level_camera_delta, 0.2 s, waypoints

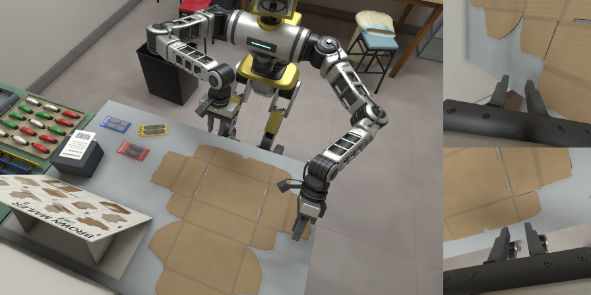R -4 706 549, -6 99 -15, -91 0 42, 28. L 232 759 223, -22 80 -56, 28 60 75, 30. Base. Camera 1630, 2 83 56, 100 -2 0

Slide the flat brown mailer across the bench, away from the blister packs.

R466508460490499504472 L500503500500500500470 B500500500
